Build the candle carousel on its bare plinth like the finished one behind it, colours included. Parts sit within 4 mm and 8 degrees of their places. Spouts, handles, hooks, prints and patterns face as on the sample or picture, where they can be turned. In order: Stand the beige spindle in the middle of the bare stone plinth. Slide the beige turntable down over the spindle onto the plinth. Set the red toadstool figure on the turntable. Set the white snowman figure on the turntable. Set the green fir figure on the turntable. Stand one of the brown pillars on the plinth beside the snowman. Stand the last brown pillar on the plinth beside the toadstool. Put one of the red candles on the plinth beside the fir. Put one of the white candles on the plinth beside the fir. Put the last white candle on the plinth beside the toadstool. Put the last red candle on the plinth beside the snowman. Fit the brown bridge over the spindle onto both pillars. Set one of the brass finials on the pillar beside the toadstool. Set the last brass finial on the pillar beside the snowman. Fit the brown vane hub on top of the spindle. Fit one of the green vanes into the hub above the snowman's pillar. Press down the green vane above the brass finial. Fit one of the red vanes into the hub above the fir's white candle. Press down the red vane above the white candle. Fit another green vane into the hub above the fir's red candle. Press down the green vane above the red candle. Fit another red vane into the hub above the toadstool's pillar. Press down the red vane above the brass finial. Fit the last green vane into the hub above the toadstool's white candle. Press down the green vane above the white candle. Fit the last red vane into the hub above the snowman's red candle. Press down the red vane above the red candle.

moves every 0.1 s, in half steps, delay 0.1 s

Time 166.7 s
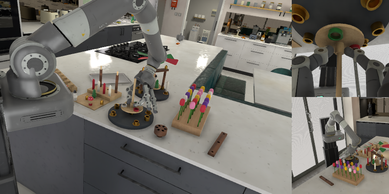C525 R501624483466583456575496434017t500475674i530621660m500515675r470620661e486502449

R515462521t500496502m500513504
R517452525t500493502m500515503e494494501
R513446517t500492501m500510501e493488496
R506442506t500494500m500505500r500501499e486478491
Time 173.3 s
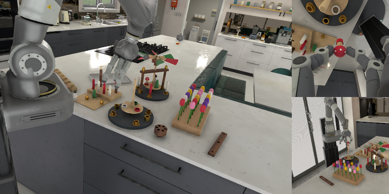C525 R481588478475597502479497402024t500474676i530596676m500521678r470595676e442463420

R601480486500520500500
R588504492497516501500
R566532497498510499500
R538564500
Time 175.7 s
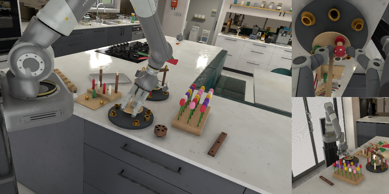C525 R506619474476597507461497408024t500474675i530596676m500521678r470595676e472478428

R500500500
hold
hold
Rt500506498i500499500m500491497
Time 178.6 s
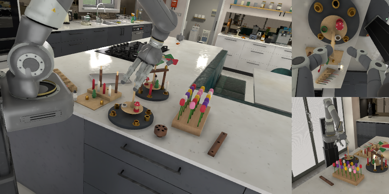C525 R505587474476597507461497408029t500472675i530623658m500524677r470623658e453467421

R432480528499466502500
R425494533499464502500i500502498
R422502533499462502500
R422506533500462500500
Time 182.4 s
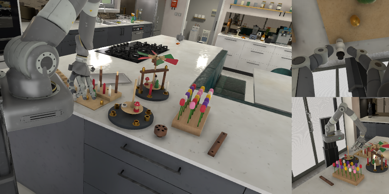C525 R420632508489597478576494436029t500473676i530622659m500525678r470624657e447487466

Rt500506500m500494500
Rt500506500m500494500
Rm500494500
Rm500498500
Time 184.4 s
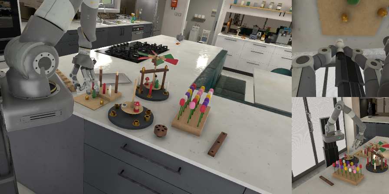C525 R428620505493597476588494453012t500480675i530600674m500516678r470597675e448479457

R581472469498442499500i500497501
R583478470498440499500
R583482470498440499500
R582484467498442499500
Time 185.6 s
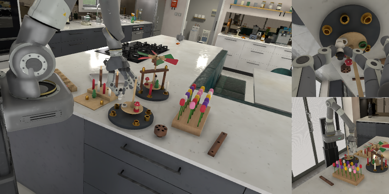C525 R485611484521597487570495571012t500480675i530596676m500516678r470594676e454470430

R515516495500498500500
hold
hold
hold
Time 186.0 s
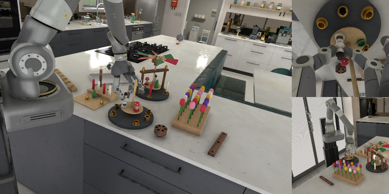C525 R489614482522597488567495574012t500480675i530596676m500516678r470594676e457471430

hold
R499506502
R498510503
R499512502
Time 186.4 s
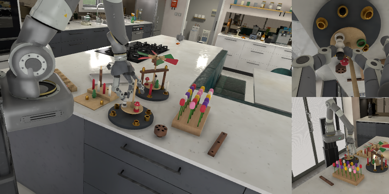C525 R489615482522597488567494574012t500480675i530596676m500516678r470594676e457471431

R500512500
R500512500
R500510500
R499508502
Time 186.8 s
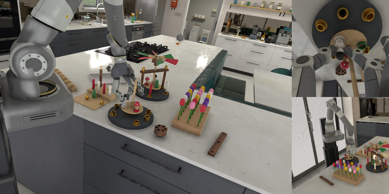C525 R489617482522597488567494574012t500480675i530596676m500516678r470594676e459472432

R499508502
hold
hold
hold
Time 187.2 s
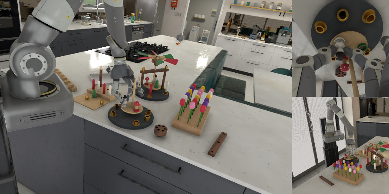C525 R489619483522597488567494574012t500480675i530596676m500516678r470594676e460473434

Rt500506498i500499500m500490496
Rt500502499m500497499
Rt500499500i500501500m500501500
Rt500498500i500501500m500502500
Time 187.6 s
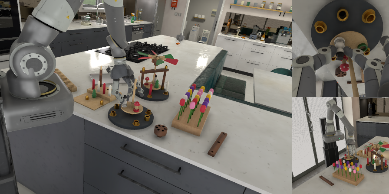C525 R489619483522597488567494574012t500480675i530594676m500516678r470594676e460473434

Rt500497500m500503500
Rt500496500m500504500
Rt500493500i500514492m500508500r500513493
Rt500495500i500519489r500517491
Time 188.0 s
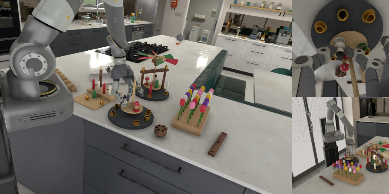C525 R489619483522597488567494574019t500477676i530596676m500519678r470594676e460473433

Ri500520488r500522488
Ri500516489r500514491
Ri500510492r500512491
Ri500506494
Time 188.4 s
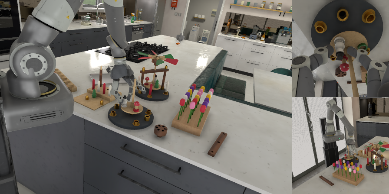C525 R489619483522597488567494574030t500473676i530618663m500526678r470618663e460473433

Ri500504497r500508493
Rr500505496
Rr500505496
R500498500
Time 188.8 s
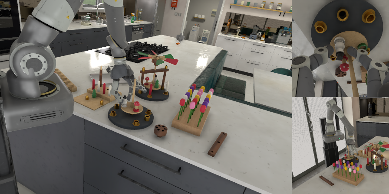C525 R489619483522597488567494574030t500472676i530624657m500526678r470621660e460473433

R500484500
R500468500r500502498
R497452501500498500500
R493444503500494500500
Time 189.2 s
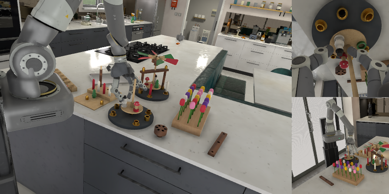C525 R489615483522597488567494574030t500472676i530625657m500526678r470623659e457471431

R481446514500480500500
R464454527498464499500
R449468539498450499500
R442482546500440500500
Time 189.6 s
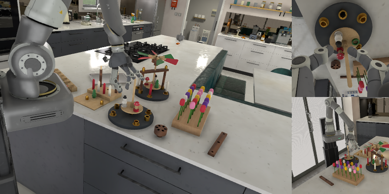C525 R485604486524597491554494584030t500472676i530625657m500526678r470623659e448466426

R441492548499436502500
R438498549499436502500e497500501
R437506550500436500500e506502506
R437512550502438501500
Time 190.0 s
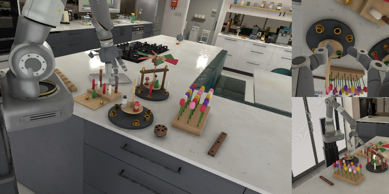C525 R471601497526597503509495599030t500472676i530625657m500526678r470623659e444465425

R436516552502438501500
R436520552500436500500
R435530554500438500500
R434540555502442501500
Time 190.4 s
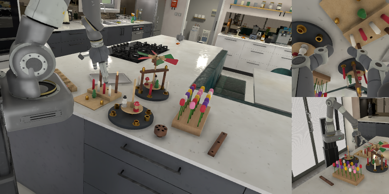C525 R457605508522597514461495592030t500472676i530625657m500526678r470623659e447467430

R443548549501454503500
R454552539502468501500
R473548523502484501500
R487536509
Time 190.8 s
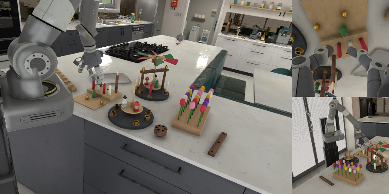C525 R444615519515597521431495572030t500472676i530625657m500526678r470623659e454474443

R496518502
R500504500
hold
R501498498500500500500
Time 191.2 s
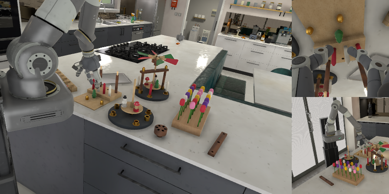C525 R442620521514597522429494571030t500472676i530625657m500526678r470623659e455477447

hold
hold
R500516500
R503532499
R502542501e512524529
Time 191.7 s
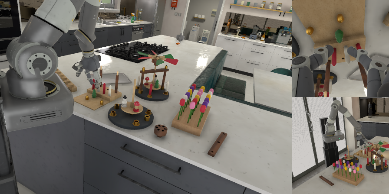C525 R442621521514597522430494571030t500472676i530625657m500526678r470623659e455477448

R500544500
R501536498
R500524500
R500512500
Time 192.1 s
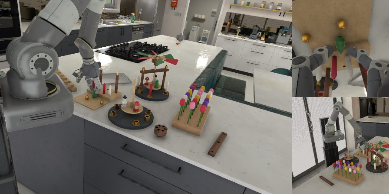C525 R443630521514597521430494571030t500472676i530625657m500526678r470623659e457482455

hold
hold
Rt500504500m500496500r500502498
Rm500495500
Rt500504500m500495500
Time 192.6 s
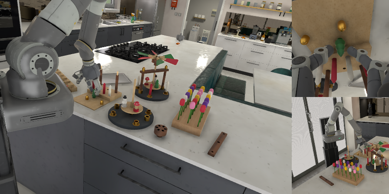C525 R443632521514597522429494571029t500473676i530625657m500525678r470623659e457483456

Rt500504500m500495500
Rt500504500m500495500
Rt500504500m500495500
Rt500504500m500495500
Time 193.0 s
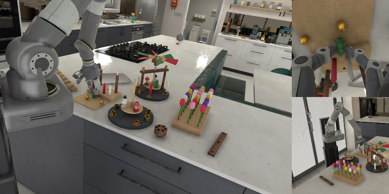C525 R443632521514597522429494571018t500478676i530625657m500519678r470622659e457483456

Rt500504500m500495500
Rt500501499m500496498
Rt500504498i500495504m500491496r500500499
Rt500507497i500493506m500487494r500496504
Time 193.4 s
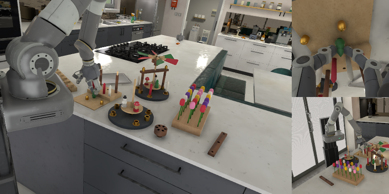C525 R443632521514597522429494571013t500480676i530624657m500516678r470622660e457483456

Rt500508497i500493506r500492506
Rt500508497i500492506m500488495r500492506
Ri500492506r500492506
Ri500492506r500492505
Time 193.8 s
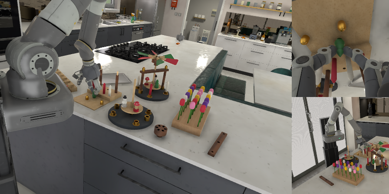C525 R443632521514597522429494571012t500480675i530617664m500515677r470614666e457483456

Ri500492505r500494504
Ri500492505
R500498500i500492504r500495503
R500486500i500492504r500496502
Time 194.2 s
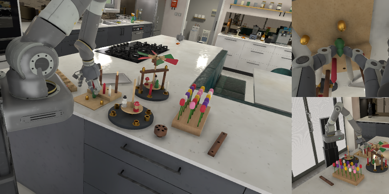C525 R443632521514597522429494571011t500480675i530607670m500515677r470607671e457483456

R501468498
R502442497500502500500i500493503r500498501
R508420495500508500500r500497501
R520410491500522500500
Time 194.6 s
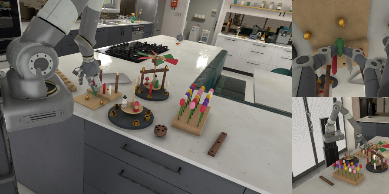C525 R443625521514597522430494571011t500480675i530598674m500515677r470602673e455479450

R533412485500538500500r500497501
R543424480499550502500r500496502
R550438477497558501500
R554452475497562501500
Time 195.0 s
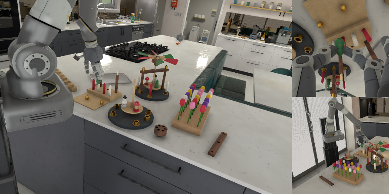C525 R450606518519597518450494587011t500480675i530595676m500515677r470598675e449470436

R556462476500562500500e490490482
R556472476500562500500
R557478474498562499500
R557484474498562499500
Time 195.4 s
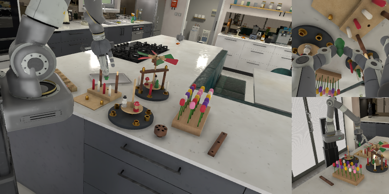C525 R462597512524597507496494600011t500480675i530595676m500515677r470596676e446467431

R557488477500560500500
R558494475500560500500
R559498474498562499500
R559502474498560499500
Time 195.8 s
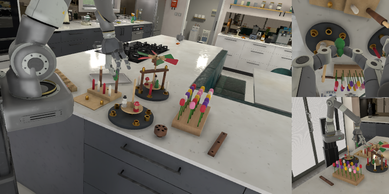C525 R474594506524597495542494590011t500480675i530595676m500515677r470596676e448467431

R560506472501560498500
R563514471501560498500
R565522472500560500500
R566534471500558500500
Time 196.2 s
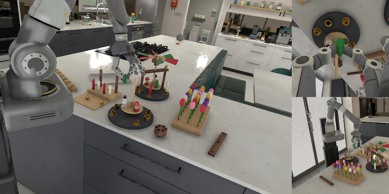C525 R488596500520597484579494561011t500480675i530595676m500515677r470596676e453470434

R564544470498552499500e551530513
R552554474498536499500
R540562482501520498500
R521552492501508498500
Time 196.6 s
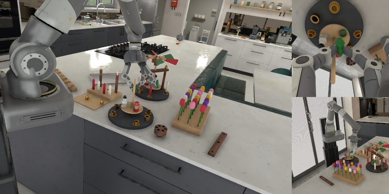C525 R501605493512597477596495527011t500480675i530595676m500515677r470596676e464477438

R508534495
R501516498
hold
R500500500
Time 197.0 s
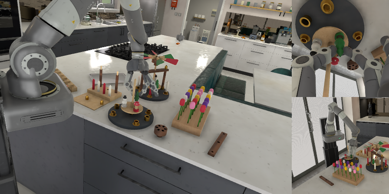C525 R504614492511597477597494523011t500480675i530595676m500515677r470596676e468481440

hold
R500500500
R500506500
R500510500499502502500
R500512500
